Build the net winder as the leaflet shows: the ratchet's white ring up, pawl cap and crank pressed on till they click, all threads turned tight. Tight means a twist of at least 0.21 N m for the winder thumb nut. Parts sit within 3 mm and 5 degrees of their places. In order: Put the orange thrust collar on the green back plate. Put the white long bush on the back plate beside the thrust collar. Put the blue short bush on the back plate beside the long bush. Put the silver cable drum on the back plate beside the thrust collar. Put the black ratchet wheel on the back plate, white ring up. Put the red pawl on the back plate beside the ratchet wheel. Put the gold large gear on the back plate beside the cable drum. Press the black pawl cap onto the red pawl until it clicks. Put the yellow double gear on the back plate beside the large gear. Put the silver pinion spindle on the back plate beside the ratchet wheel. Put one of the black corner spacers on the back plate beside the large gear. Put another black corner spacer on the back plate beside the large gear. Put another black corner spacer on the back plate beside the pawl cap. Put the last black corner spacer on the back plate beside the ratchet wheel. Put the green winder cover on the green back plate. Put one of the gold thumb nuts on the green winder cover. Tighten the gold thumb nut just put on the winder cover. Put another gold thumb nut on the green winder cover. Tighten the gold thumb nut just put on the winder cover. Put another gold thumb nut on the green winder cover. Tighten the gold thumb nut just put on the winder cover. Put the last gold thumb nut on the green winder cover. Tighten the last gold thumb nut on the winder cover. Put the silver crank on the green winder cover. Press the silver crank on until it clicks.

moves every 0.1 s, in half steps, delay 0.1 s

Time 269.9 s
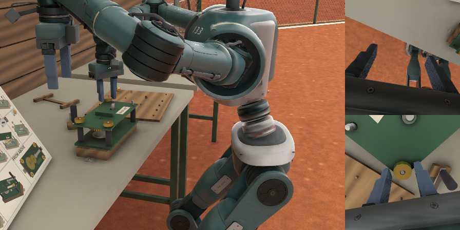C521 R447612583500600500431500427038e485542646 L439564465500600500507500600080e492535418

R500500500500380500500
R500500500500380500500
R500500500499380499500
R500500500500378497500e499502499
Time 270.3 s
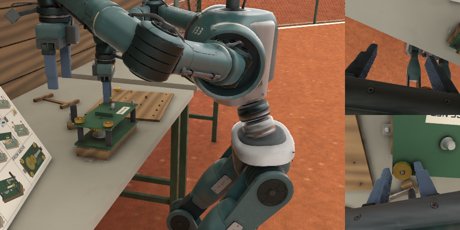C521 R447612583500600500512500401038e485544647 L439564465500600500507500600080e492535418

R500500500500404500481
R500500500500452500500
R500500500
hold
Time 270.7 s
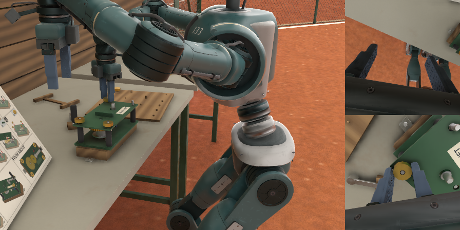C521 R447612583500600500570500428029e485544647 L439564465500600500507500600080e492535418

R500500500500526500500
R500500500500574500500
R500500500501610501500e498490496
R500500500501620501500
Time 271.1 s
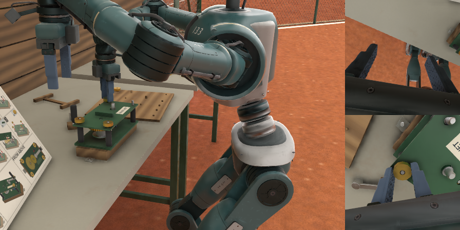C521 R447612583501600500552500414028e485544647 L439564465500600500507500600080e492535418

R500500500501622501500
R500500500501622501500
R500500500501622501500e500490497
R500500500501620501500
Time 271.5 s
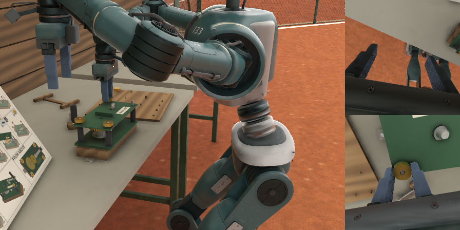C521 R447612583501600500467500406028e485543647 L439564465500600500507500600080e492535418

R500500500501620501500
R500500500501620501500
R500500500501622501500e498490496
R500500500501622501500
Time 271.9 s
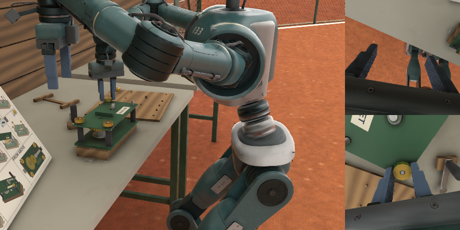C521 R447612583500600500406500466028e485542646 L439564465500600500507500600080e492535418

R500500500501622501500
R500500500501622501500e500490497
R500498500501622501500
R500498500501620501500
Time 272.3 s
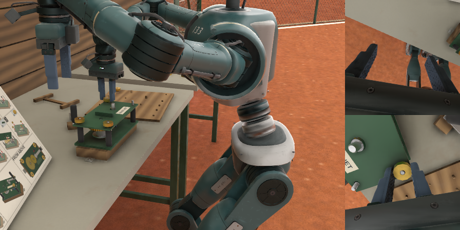C521 R447612583501600500414501552028e484540646 L439564465500600500507500600080e492535418

R500498500501620501500e500486494
R500498500501620501500
R500498500503620503500
R501498501503622503500
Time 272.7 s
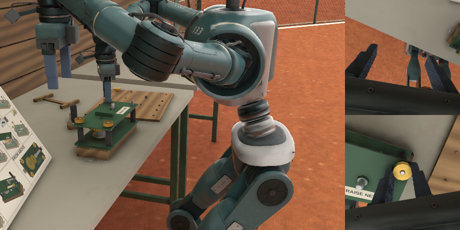C521 R447612583501600499485501599028e485538645 L439564465500600500507500600080e492535418

R500498500501622501500e500486494
R500498500501622499500
R500498500501622499500
R500498500501620501500
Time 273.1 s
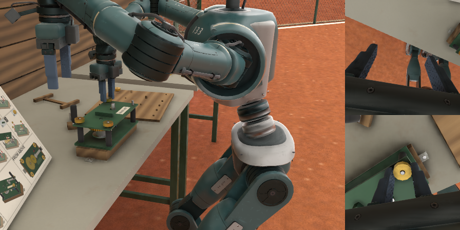C521 R447612583500600500568500574028e485536644 L439564465500600500507500600080e492535418

R500498500501620501500e498484490
R500498500501622501500
R500498500500596500500
R500498500500548500500
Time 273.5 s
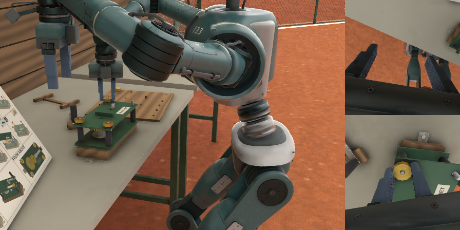C521 R447612583500600500600500495028e485533643 L439564465500600500507500600080e492535418

hold
hold
R500498500500500500510
hold
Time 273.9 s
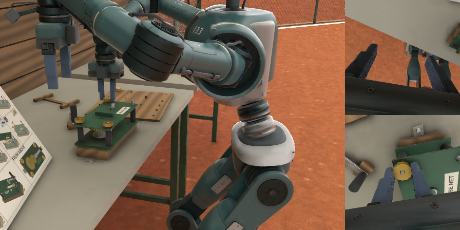C521 R447612583500600500597500474028e485533643 L439564465500600500507500600080e492535418

hold
hold
R500500500500492500500
R500500500500456500500
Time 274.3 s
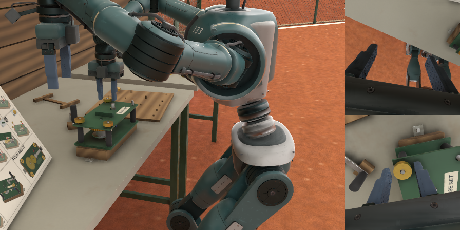C521 R447612583500600500597500474038e485533643 L439564465500600500507500600080e492535418

R500502500500418500500
R500502500500398500500e499506501
R501500501501392499500
R503500500500392497500
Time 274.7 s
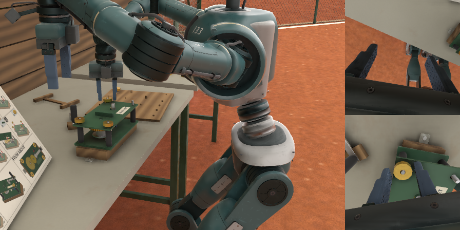C521 R447612583500600500597500523038e485534644 L439564465500600500507500600080e492535418

R500500500499392499500
R499500499499392499500
R500500500500392500500e502506504
R500500500500392500500
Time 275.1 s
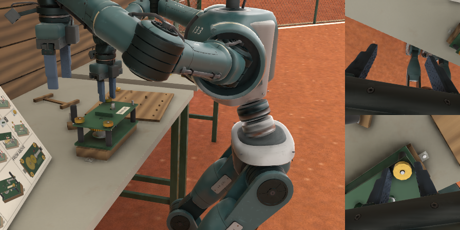C521 R447612583501600500553500585038e484537645 L439564465500600500507500600080e492535418

R500498500499392499500
R500500500499392499500
R500500500499394499500e502504504
R500500500500392500500
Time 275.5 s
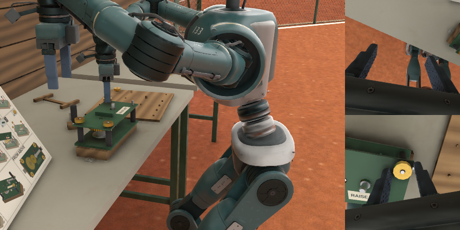C521 R447612583500600500476500597038e485539645 L439564465500600500507500600080e492535418

R500500500500392500500
R500502500499394499500
R500500500499402499481e500502500
R500500500500438500500
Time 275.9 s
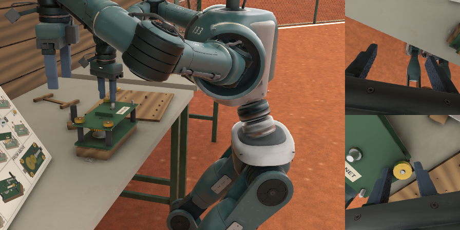C521 R447612583500600500414500552038e484540646 L439564465500600500507500600080e492535418

R500500500500476500500
hold
R500500500500506500500
R500500500500542500500
